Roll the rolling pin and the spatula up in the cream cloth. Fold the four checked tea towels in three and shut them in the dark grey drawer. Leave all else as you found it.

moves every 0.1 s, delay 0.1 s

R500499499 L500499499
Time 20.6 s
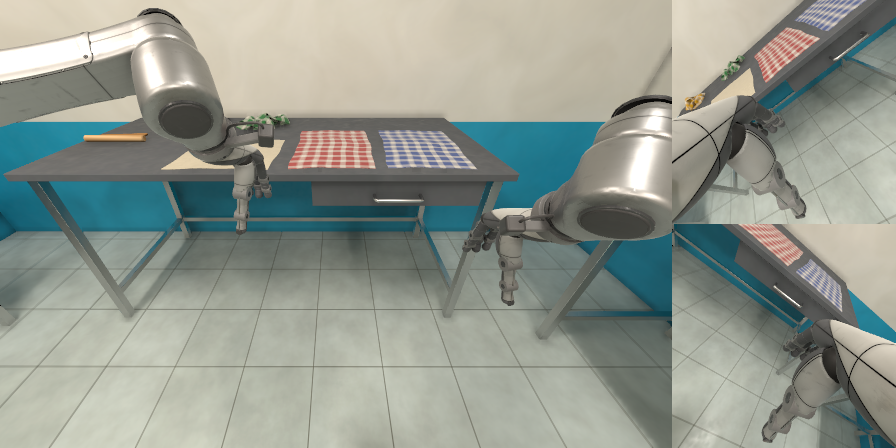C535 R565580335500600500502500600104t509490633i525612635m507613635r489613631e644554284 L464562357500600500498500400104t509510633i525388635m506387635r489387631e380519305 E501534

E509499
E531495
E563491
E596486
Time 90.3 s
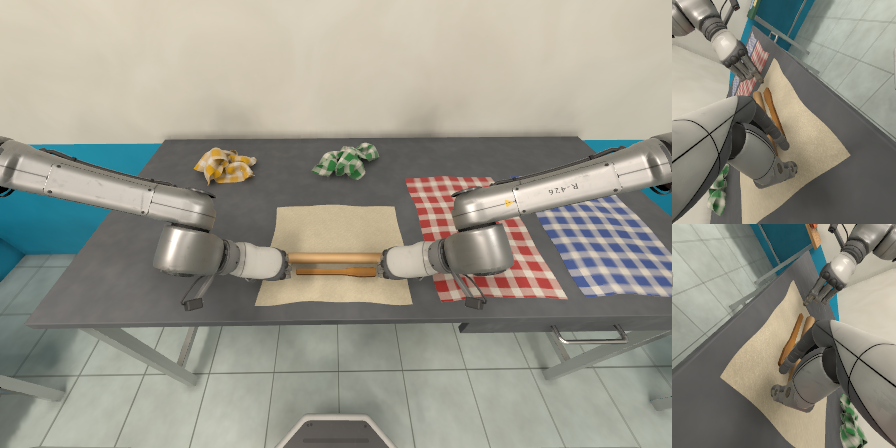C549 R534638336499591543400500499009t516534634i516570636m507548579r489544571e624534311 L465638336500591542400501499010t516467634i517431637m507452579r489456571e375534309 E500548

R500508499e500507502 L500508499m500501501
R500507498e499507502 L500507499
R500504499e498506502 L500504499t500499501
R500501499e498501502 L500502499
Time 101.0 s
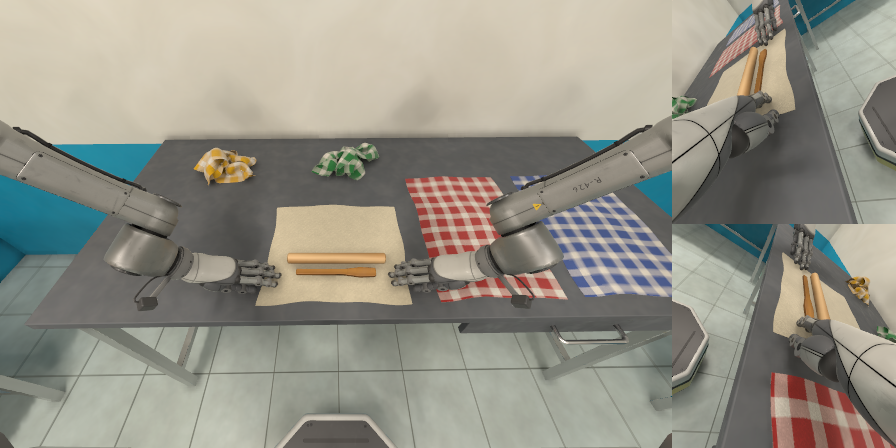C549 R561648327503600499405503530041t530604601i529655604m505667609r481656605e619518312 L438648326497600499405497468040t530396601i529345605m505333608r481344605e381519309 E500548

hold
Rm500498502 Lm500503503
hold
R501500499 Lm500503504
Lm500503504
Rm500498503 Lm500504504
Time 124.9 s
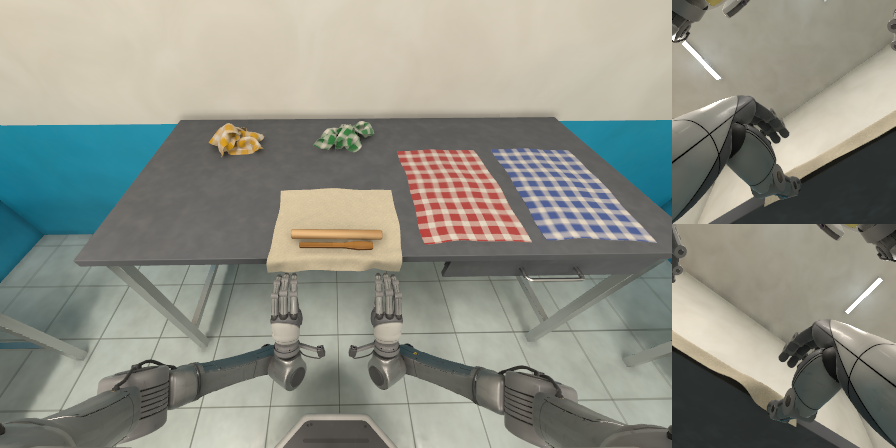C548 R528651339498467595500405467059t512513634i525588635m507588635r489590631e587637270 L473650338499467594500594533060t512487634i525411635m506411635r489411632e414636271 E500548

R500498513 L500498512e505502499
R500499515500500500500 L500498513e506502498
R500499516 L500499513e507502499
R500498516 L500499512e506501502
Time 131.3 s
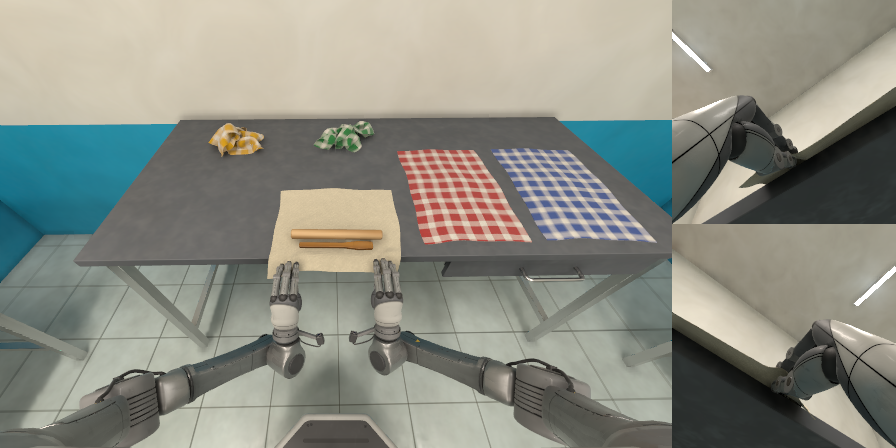C548 R528645347499476597500403476000t517541636i525553635m506555637r489551632e593635271 L473645345498476597500597524000t517458635i526448635m507447637r489449631e410637267 E500548

R500490499488500500500t503528489 L499490501488500500500t503473489
R500489500487500500500t503528489 L500489501488500500500t503473489
R501489501487500500500t503528489 L500489502487500500500t503473489
R501488501488500500500t503528489 L500488502487500500500t503473489
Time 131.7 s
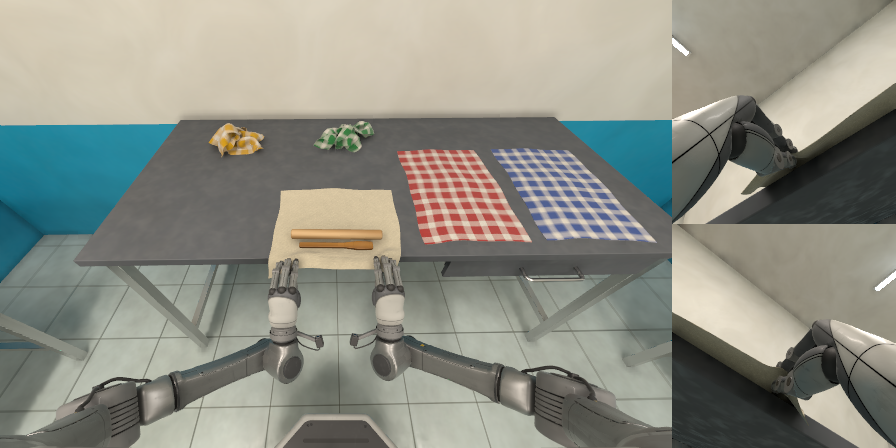C548 R528642348499494600500400494000t517541636i525553635m506555637r489551632e600633268 L473642346498493600500600507000t517458635i526448635m507447637r489449631e403635263 E500548

R500489500488499500500t503528489 L500489502488501500500t503474489
R500490501488500500500t503528489 L499490502488501500500t503474489
R500491502487500500500t503528489 L499491503487500500500t503474489
R500491502487500500500t503528489 L499492503487499500500t503473490
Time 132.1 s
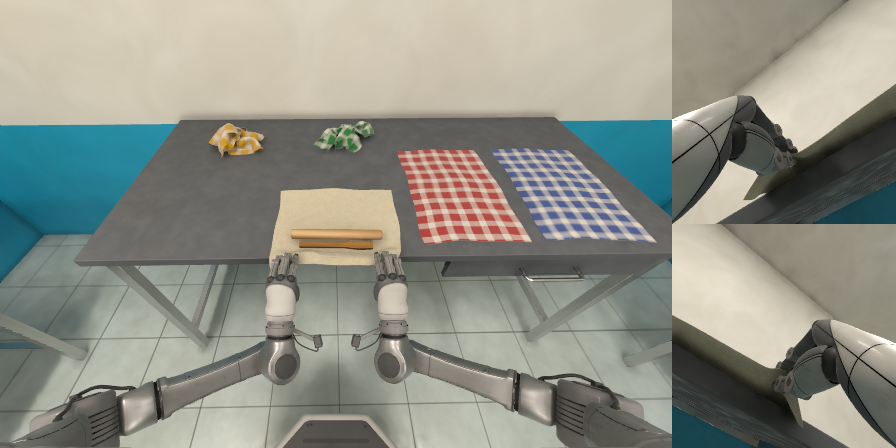C548 R528638349499513599500401513000t517541636i525553635m506555637r489551632e606631264 L473639348499513599500599487000t517458635i526448635m507447637r489449631e398633259 E500548

R500492503487500500500t503528489 L500492503487500500500t503473490
R500493504487500500500t503527489 L500492504487500500500t503473490
R501493504487500500500t503527489 L500493505487500500500t503474490
R501493505486500500500t503527489 L500493505486500499500t503474490
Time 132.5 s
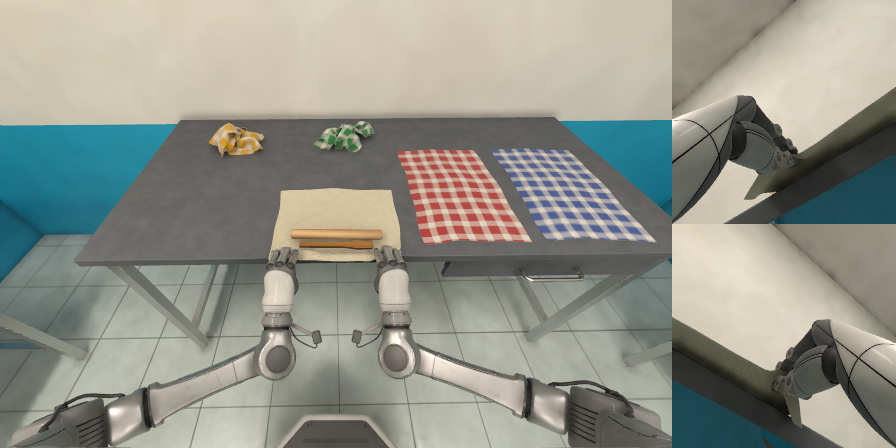C548 R528636350499533594500406533000t517542636i525553635m506555637r489551632e609630262 L472636350499533594500594467000t517458636i526448635m507447637r489449631e395633256 E500548

R500493505486500499500t503527489 L500493505486500499500t503474490
R500493505487500499500t503527489 L499493505487500500500t503474490e502500502
R500494506487500500500t503527489 L499494505487500500500t503474490e502500505
R500494507486500500500t503527489 L499495506486499500500t503474490e505501507
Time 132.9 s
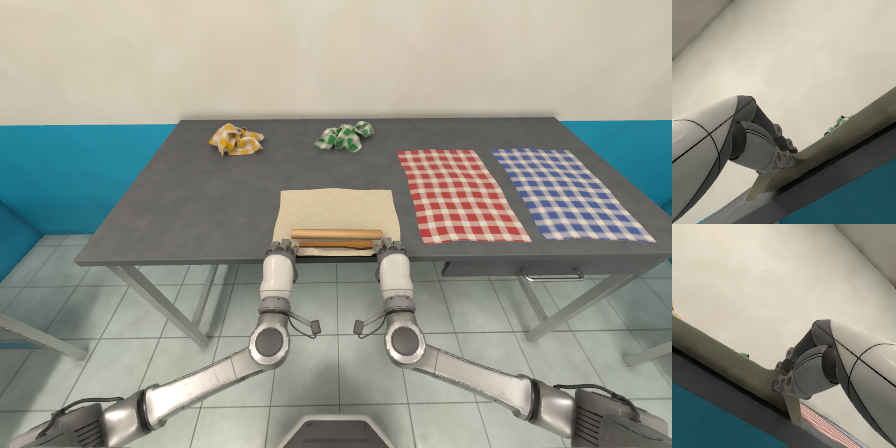C548 R528634352499552585499415552000t517542635i525554636m506555637r489551632e609630261 L472635352499552585501585448000t517457636i526448635m507447637r489449631e396634255 E500548

R500494507486501500500t503527489 L500495507486499500500t503474490
R500495507485501500500t503527489e496498514 L500494507485500500500t503474490
R500495507485500500500t503527489 L499495507485500500500t503474490
R500495508485500500500t503527489 L500495508485500500500t503474490
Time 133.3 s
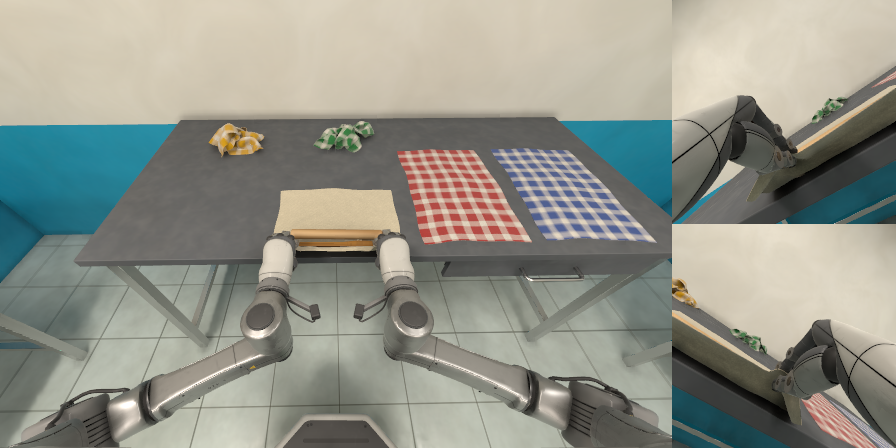C548 R528633355499569572499428569000t517542635i525554636m506555637r489551632e607630264 L472634355499569572501572431000t517457636i526448635m507446637r489449631e398634259 E500548

R500495508484500500500t503526489 L500496509484500500500t503474490
R500495509484500500500t503526489 L500496509484500500500t503474489
R500496509484500499500t503526490 L500496509484500500500t503474489
R500497509484500499500t503526490e493491527 L500496509484500500500t503474489e507492529
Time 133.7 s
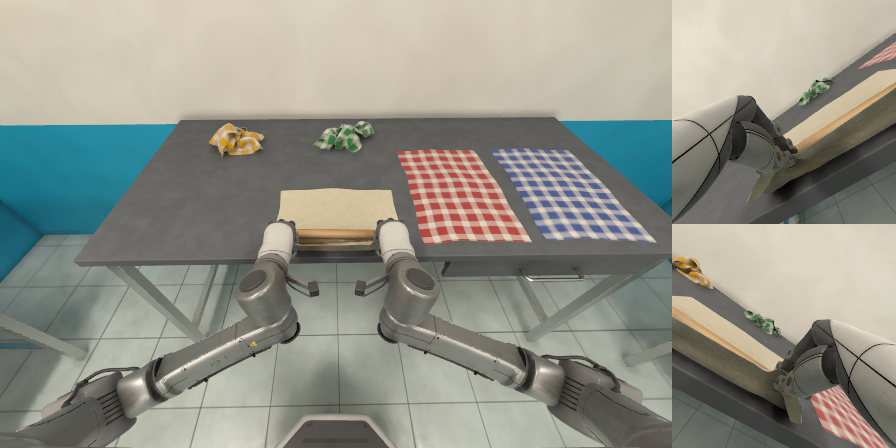C548 R528632359499584554499446584000t517543635i525554636m506555637r489551632e605628273 L472633358500584554501554416000t517457635i526448635m507446637r489449631e401633267 E500548

R500496509485501500500t503526490e493490528 L500496509484500500500t503474490
R499497509485501500500t503526489 L499497508485500500500t503474490
R500497508485500499500t503526489i496486494 L499497508485499501500t503474490
R500497508485500499500t503526489 L500497508485499501500t503474490
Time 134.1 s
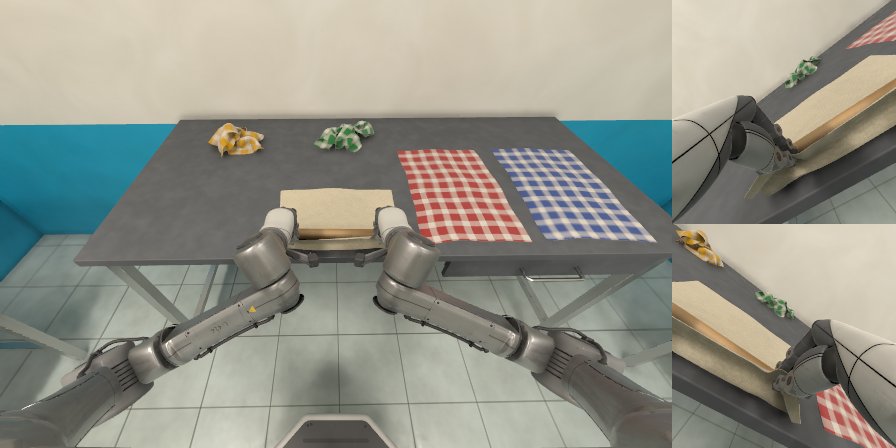C549 R528632362499594533499467594000t517543635i525554636m506555637r489551632e602625283 L472632361500595533501533405000t517457635i526448635m507446637r489449631e404629278 E500548

R500498509485500500500t503526490 L500498509485500500500t503474490
R500498509485500500500t503525490 L500498509485500500500t503474489
R500498509485500500500t503525490 L499498509485500500500t503474489
R500498509485500500500t503524490 L500498509485500500500t503475489
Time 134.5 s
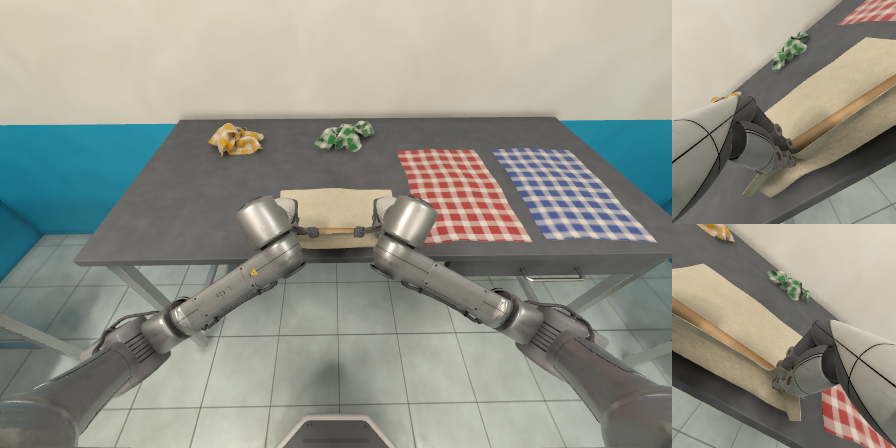C549 R528632365500599510498490599000t518545635i525556636m506555637r489551632e598620293 L472632364500599510502510401000t517457635i526448635m507446637r489449631e409626288 E500548

R500498509485500500500t503524490 L500499509485500500500t503475490e509487522
R500498509485500499500t503524490 L499499509486500500500t503475490
R500499510485500499500t503524490 L499499510486500500500t503475490
R500499511485500500500t503524490 L500499512485500500500t503475490
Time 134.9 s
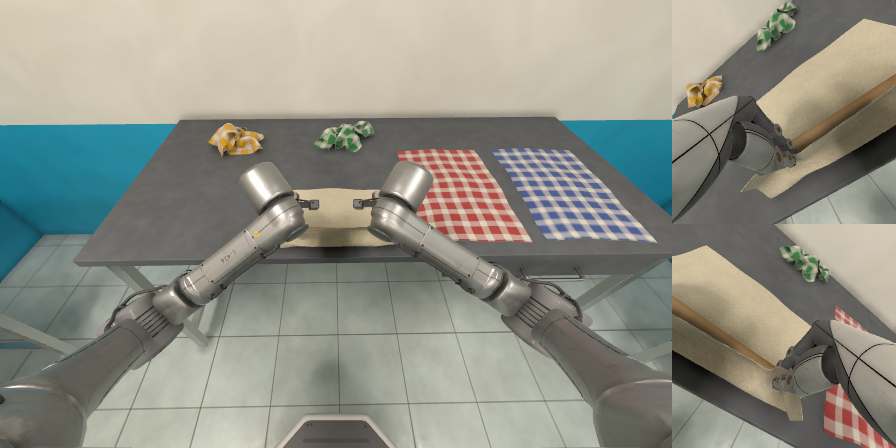C549 R528632368500599487498513599000t518545635i525557636m506554637r489551632e593616301 L472632367500599488501488401000t517457635i526448635m507446637r489449631e413621297 E500548

R500500512485500500500t503523490e490483521 L500500512485500500500t503475490
R500500512485500500500t503523490e495477523 L500500511485500500500t503475490e506479523
R501500510485500500500t503523490e497474523 L500500510485500500500t503475490e500474524
R500500508487500500500t503523491e498475520 L499500508487500500500t503475490e499475521
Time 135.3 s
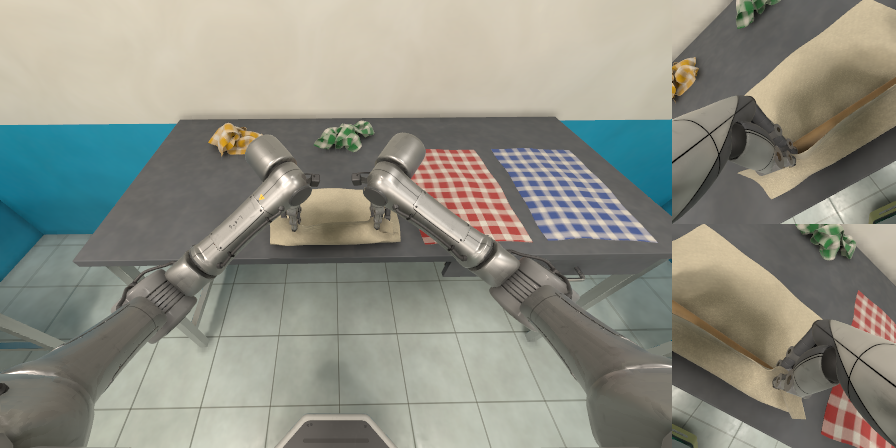C549 R528632372501593464498536593000t518546635i525557637m506554637r489551632e588608310 L472633372500594465501465406000t517457635i526448635m507446637r489449631e418614306 E500548

R500499504493501500500t503523491e499485512 L499499504492500500500t503475490e500486512
Rt503523490 Lt503475490e500495504
R500498498500500500500t502523490 L500499498t503475490
Rt502523490 Lt503475490
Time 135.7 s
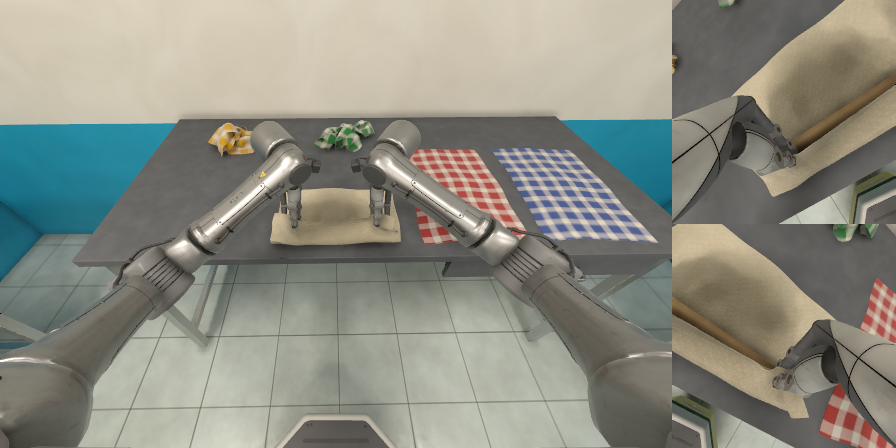C549 R528632374501588453499547588000t518546635i525557637m506554637r489551632e588602315 L472632373500588453501453412000t517457635i526448635m507446637r489449631e418607312 E500548

Rt502523490 Lt503475490
Rt502523490 Lt503475490
Rt502523490 Lt503475490
R500499501499500500500t502523490e500495504 L500499501499500500500t503475490e499494504
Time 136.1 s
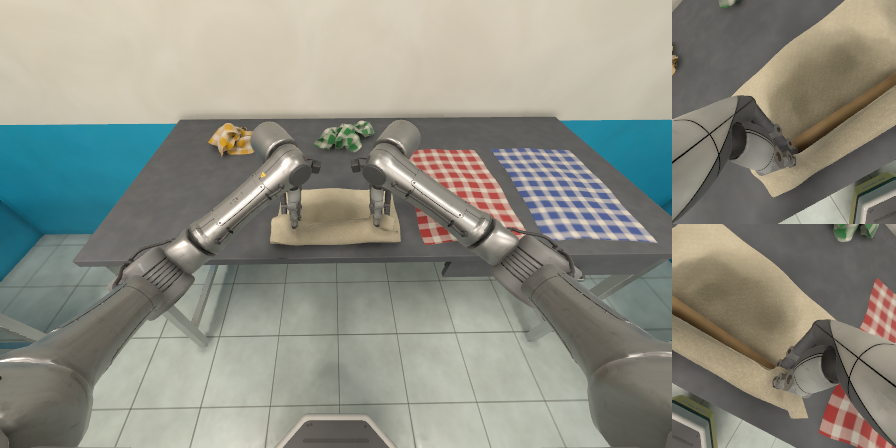C549 R528632374501588453499547588000t518546635i525557637m506554637r489551632e588602315 L472633373500588453501453412000t517457635i526448635m507446637r489449631e418607312 E500548

R500499504497500500500t502523490e500490507 L500499504497500499500t503475490e499489508
R501500506496500500500t502523490e499487509 L500499507496500499500t503475490e500487510
R501500507496500500500t502522490e498487509 L500499508496500500500t503475490e501486511
R500499508497500500500t502522490e497486509 L499500508497500500500t503475490e501485511
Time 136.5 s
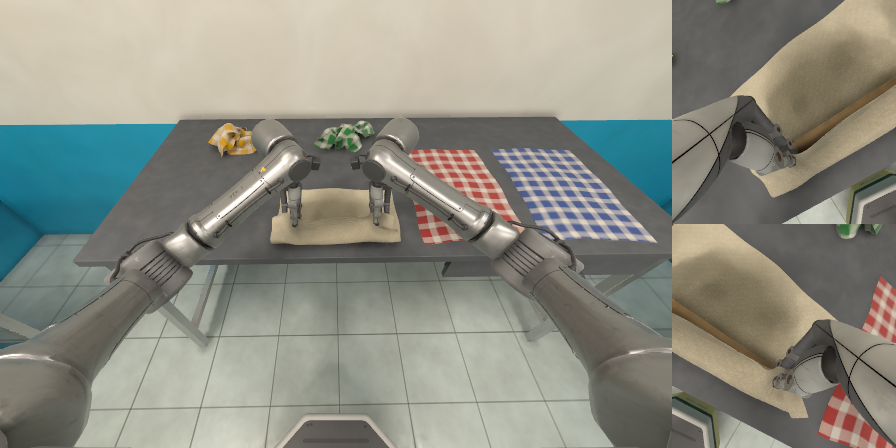C549 R528633376501586450499550586000t518546635i525557637m506554637r489551632e588598317 L472633375501586450501450414000t517457635i526448635m507446637r489449631e417604314 E500548

R500499508497500500500t502522491e496486510 L499499509497500500500t503475490e502485510
R500500508497500500500t502523491e495486509 L499499509497500500500t503475490e503486511
R500499508497500500500t502523491e494487509 L500500510497500500500t503475490e504485511
R500499508497500500500t502523491e492490508 L500500509497500500500t503475490e505485510
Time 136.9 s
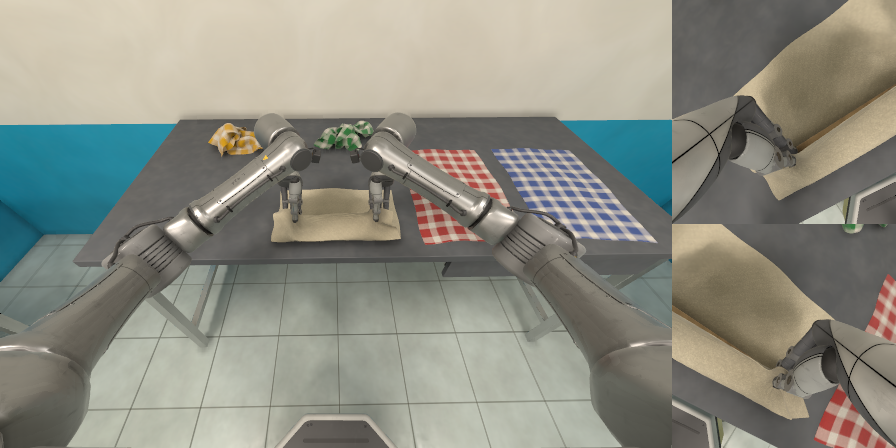C549 R528633379501583445499555583000t518546635i525557637m506554637r489551632e587593321 L472633379501583445501445417000t517457635i526448635m507446637r489449631e417598318 E500548

R500500507497500500500t502522490 L500500508497500500500t503475490e505486510
R500501506497500500500t502522490 L499501508497500500500t503475490e506487509
R500501506497500500500t502522490 L499501508497500500500t503475490e506488507
R500502507498500500500t502522491 L500502507498500500500t503475490e508490507
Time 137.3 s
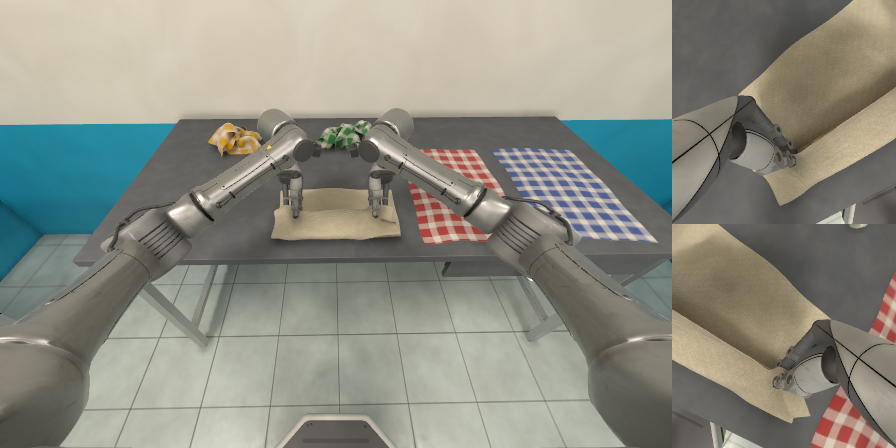C549 R528633383501580441499559580000t518546634i525557637m506554637r489551632e584589324 L472633383501580440501440420000t517457635i526448635m507446637r489449631e419592322 E500548

R500503507498500500500t502522491 L500503507498500500500t503475490
R500503506498500500500t502522491 L500503507498500500500t503475490
R501503506497500500500t502522491 L499504507498500500500t503475490
R500503505497500500500t502522491 L499504507498500500500t503475490
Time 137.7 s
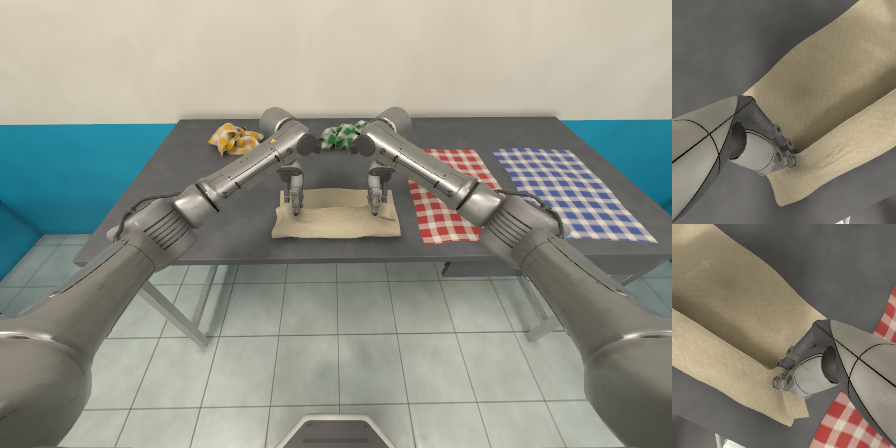C549 R528634386501578437499563578000t518546634i525557637m506554637r489551632e580587326 L472635387501578437501437422000t517457635i526448635m507446637r489449631e422589325 E500548

R500503504498500500500t502522491 L500503505498500500500t503475490
R500502504498500500500t502522491 L500502503498500500500t503475490
R500501502498500500500t502522491 L500501502498500500500t503475490
R500500500t502522491 Lt503475490
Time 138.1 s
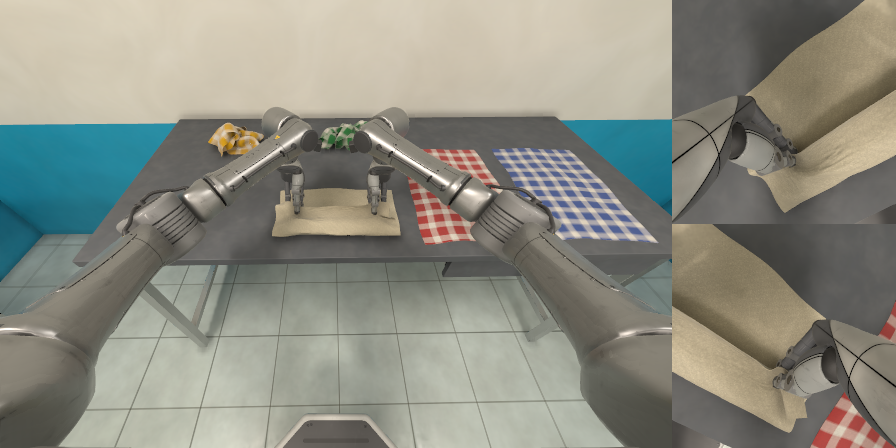C549 R528636388501575434499566575000t518546634i525557637m506554637r489551632e576585327 L472636389501575434501434425000t517457635i526448635m507446637r489449631e426587326 E500548

Rt502522491 L500500500t503475490
Rt502522491 L500499499t503475490
R500499499t502522491 L500499498500500500500t503475490
Rt502522491 Lt503475490
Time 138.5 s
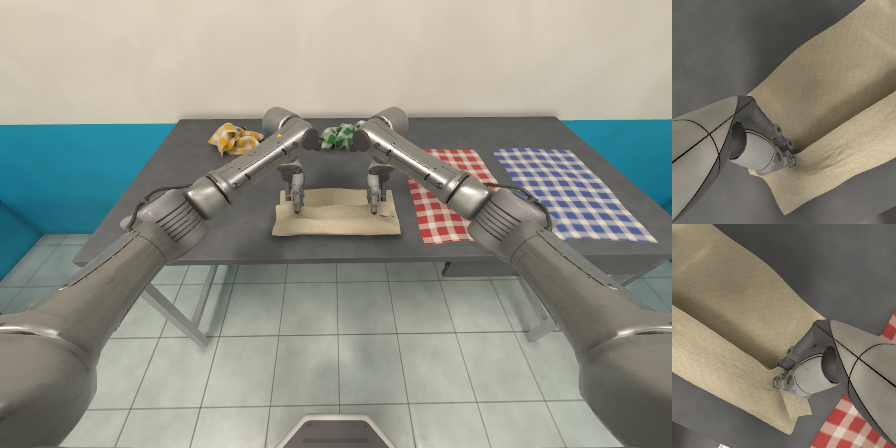C549 R528636389501574433499567574000t518546634i525557637m506554637r489551632e575585328 L472637390501574433501433426000t517457635i526448635m507446637r489449631e428586327 E500548

Rt502522491 Lt503475490
Rt502522491 Lt503475490
Rt502522491 Lt503475490
Rt502522491 Lt503475490
Rt502519492i497485494m500492495r500501500 Lt502478491i496510495m499507495r500499500
Rt500508496i499493497m500499497r500506500 Lt501489496i499500500m499501497r499494501
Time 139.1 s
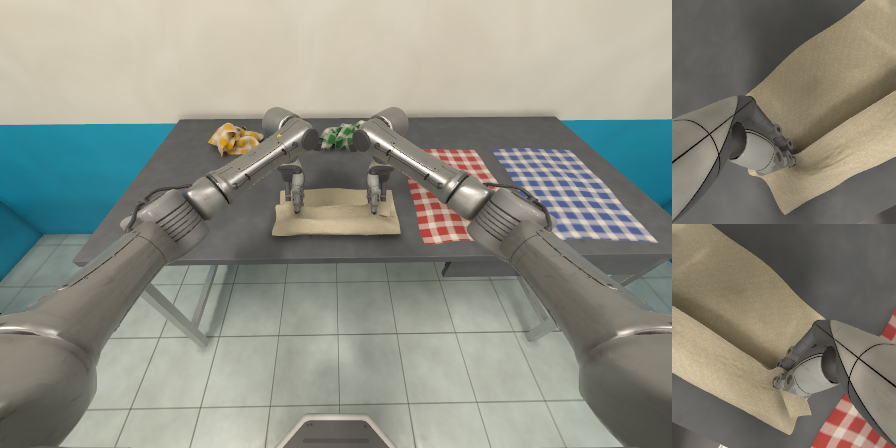C549 R528636389501575433499567574000t518546634i525557637m506554637r489551632e575585328 L472637390501574433501433426000t517457635i526448635m507446637r489449631e428586327 E500548

Rt499496499i500503499m500506498r500511501 Lt500501498i500493500m499494498r500491500
Rt499492500i499504499m500508499r500509500 Lt499505499i501489501m499493498r500491500
Rt498491501i499504499m500508500r500506499 Lt499507500i500491499m500493499r500494500
Rm500504500 Li499496499m500496500
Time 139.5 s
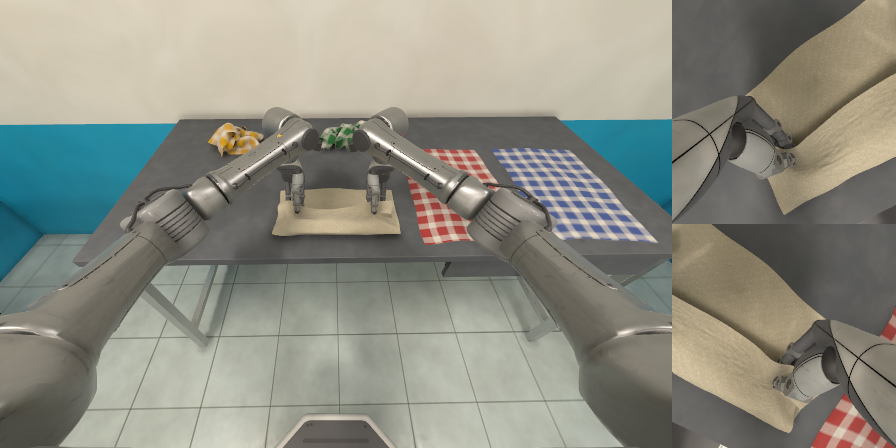C549 R528636389501574433499567574000t517543634i525560636m506559635r489561632e575585328 L472637390501574433501433426000t517457634i525441636m506441635r489440631e428586327 E500548

Rt500498500i500501500m500501500 Li499500500
Lt500502500i500500501m500499500r500498500
Rt500497500i500503500m500503500r500504500 Lt499503500i500498500m500497500r500496500
hold
hold
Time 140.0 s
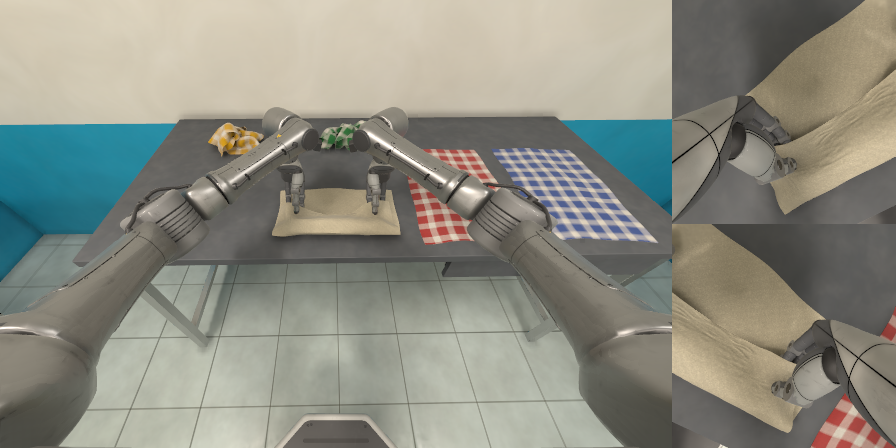C549 R528636389501574433499567574010t516537634i525563636m506564635r489564631e575585328 L472637390501574433501433426011t516463634i525436636m506436635r489436631e428586327 E500548

Rr500500501 Li500499500r500499500
Rt500497500i500503500m500503500r500503500 Lt499504500i500496500m500496500r500496500
Rt499496500i500504500m500504500
Rm500503500r500503500
Rt500499500i500501500m500500501r500501500
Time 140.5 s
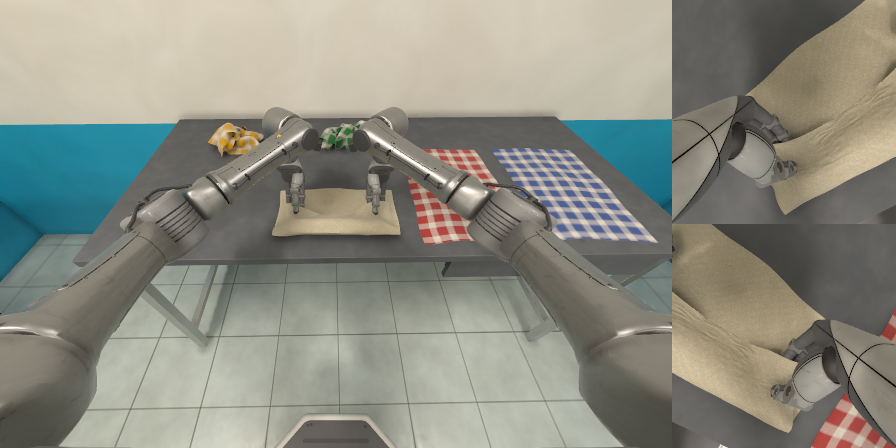C549 R528636389501574433499567574019t516533634i525568636m506569635r489569631e575585328 L472637390501574433501433426020t516468634i525431635m506431635r489431631e428586327 E500548

R500499500t500499500i500501500m500501500r500502500 L500498500t500501500i500499500m500499500r500499500
R500498501t500501500i500500499m500500499r500501500 L500498502
R500497503t500498500i500502500m500502500r500502500 L500498504t500502500i500498500m500498500r500498500
R500497506t500499500i500501500m500501500r499500500 L500497505t500501500i500499500m500499500r500499500
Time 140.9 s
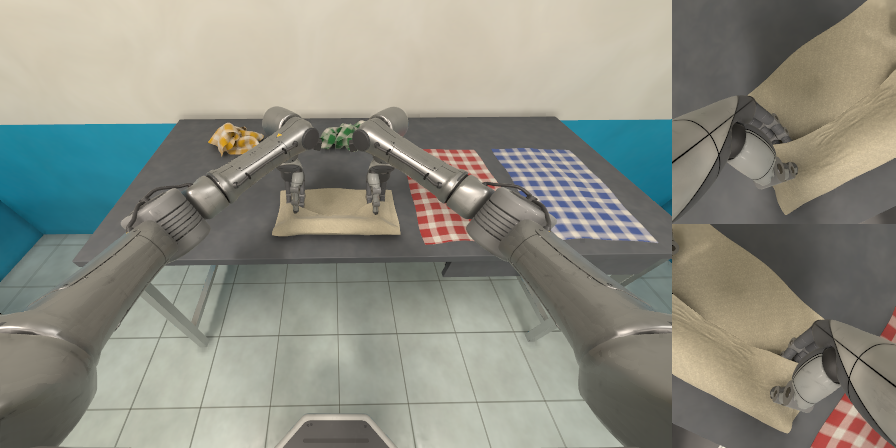C549 R528636389501574433499567574022t515531634i525570635m506570635r489571631e575585328 L472637391501574433501433426023t515469634i525430635m506430635r489429631e428585327 E500548

R500496508t500497500i500503500m500503500r500502500 L500496507t500502500i500498500m500498500r500498500
R500496508t500499500i500501500m500501500r500501500 L499496507t500501500i500499500m500499500r500499500
R500495507t500498500i500503500m500502500r500503500 L499495506t500502500i500498500m500498500r500498500
R500494506t500499500i500501500r500501500 L500494505t500501500i500499500m500499500r500499500
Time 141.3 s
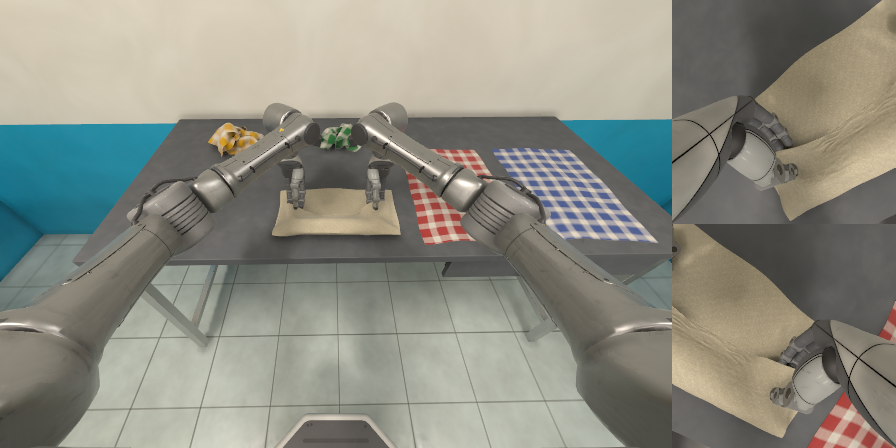C549 R528635393501574433499567574027t515529634i525572635m506572635r489572631e571582330 L472636394501574433501433426027t515471634i525428635m506428635r489427631e431583329 E500548

R500492504503500500500t499496500i500504500m500504500r500504500 L500492502503500500500t499504500i500496500m500496500r500496500
R500489503506500500500t500499500i500501500m500501500r500501500 L500489500506500500500t500501500i500499500m500499500r500499500
R500486500509500500500t499497500i500503500m500503500r500503500 L500486498509500500500t499504500i500497500m500497500r500497500
R500483499510500500500 L500483497510500500500t500502500
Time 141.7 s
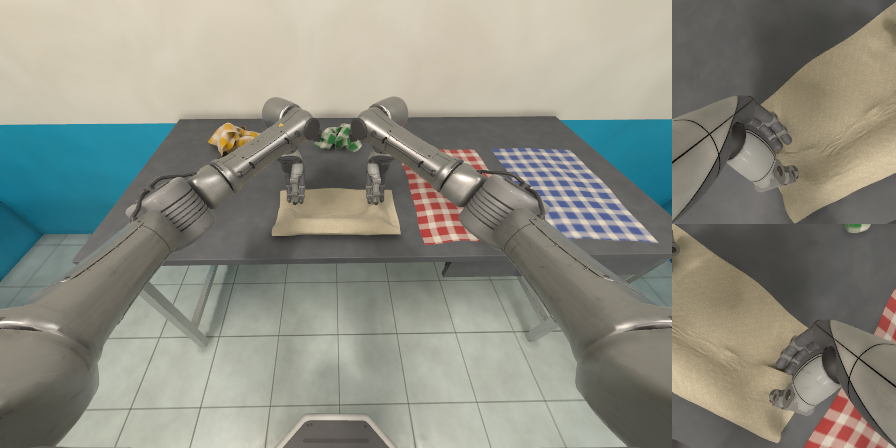C549 R528632396501577436499564577032t515527634i525575635m506575635r488576631e571580330 L472633396501577436501436423032t515473634i525425635m506425635r488424631e430581329 E500548

R501484499509500500500t499496500i500503500m500504500r500503500 L500483497509500500500t499504500i500496500m500496500r500496500
R500486500509500500500t499494500i500506500m500506500r500506500 L500486498509500500500t499506500i500494500m500494500r500494500
R500491500506500500500t499493500i500507500m500506500r500507500 L500491499506500500500t499506500i500493500m500494500r500494500
hold
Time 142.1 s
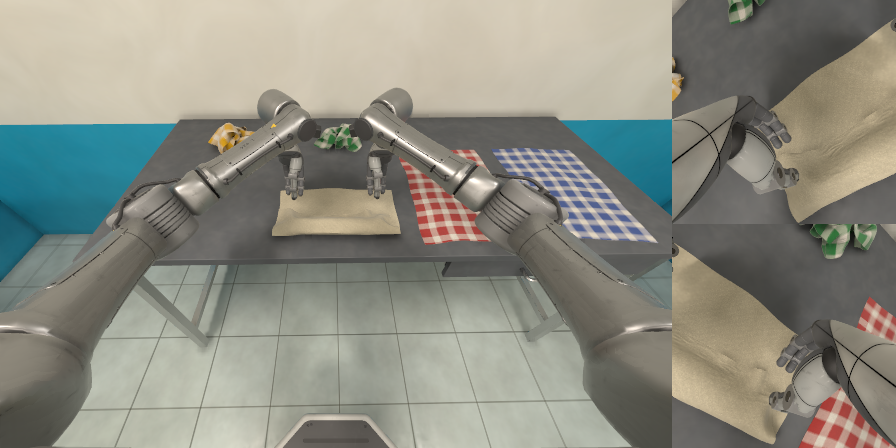C549 R528626397501586448499552586040t514523634i525579635m506579635r488580631e578582329 L472627396500586448501448414041t514478634i525421635m507420635r488420632e423584327 E500548

Ri500502500m500502500r500502500 Li500498500
L500500498500500500500t500501500
L500499498
R500498498501500500500
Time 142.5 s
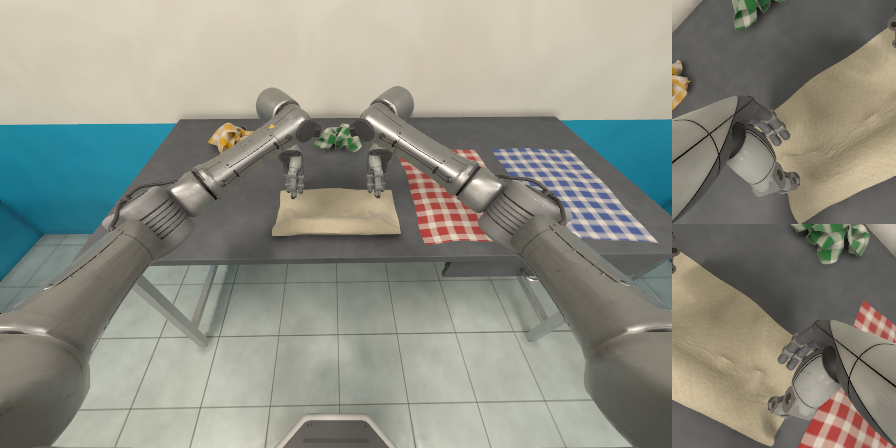C549 R528626397501586450499550586050t513518634i525584635m506583635r488584631e579582328 L472626396500587450501450413049t513481634i525416635m507416635r488416631e422584326 E500548

hold
hold
hold
L500498498
hold
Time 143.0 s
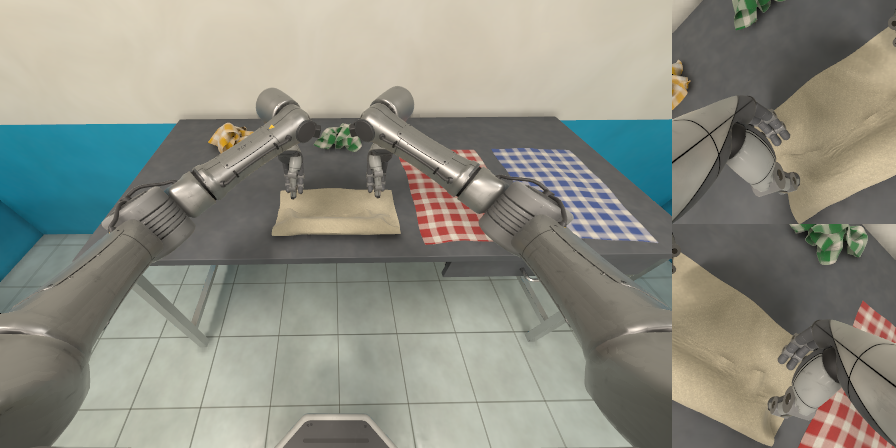C549 R528626397501587450499550587050t513518634i525584635m506584635r488584631e579582328 L472626396500587450501450413049t513482634i525416635m507416635r488416631e422584326 E500548

hold
R500499498 L500499498501500500500
R498499494505500500500t500498500i500502500m500503500r500503500 L502499494505500500500t500503500i500498500m500497500r500497500
R497499489510500500500t500499500i500501500m500501500r500501500 L503499489509500500500t500502500m500498500r500498500
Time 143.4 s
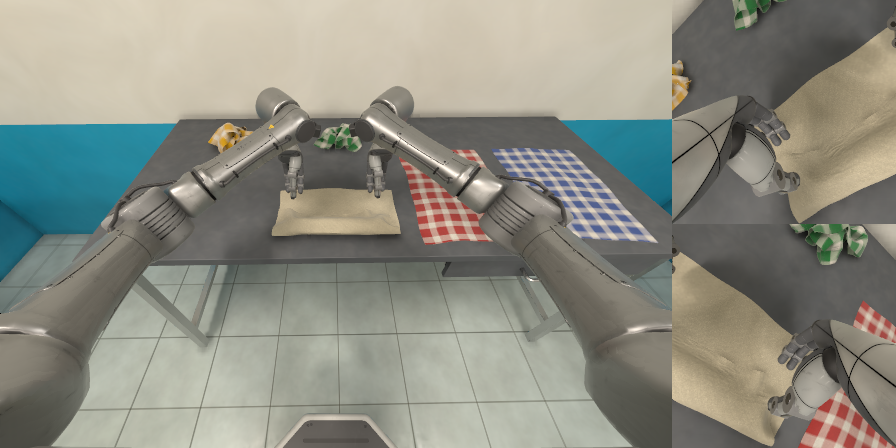C549 R528626397501587450499550587050t513518634i525584635m506584635r488584631e579582328 L472626396500587450501450413049t513482634i525416635m507416635r488416631e421584326 E500548

R495499484511500501500t499496500i500504500m500504500r500504500e518513489 L504499485511500500500t499505500i500495500m500495500r500495500
R494499482511500501500t500499500i500501500m500501500r500501500 L506499482512500500500t500501500i500499500m500499500r500499500
R494499481511500500500t499496500i500504500m500504500r500504500 L507500481512500500500t499504500i500496500m500496500r500496500
R494500480511500500500t500499500i500501500m500501500r500501500 L506500480511500500500t500501500i500499500m500499500r500499500e486513488
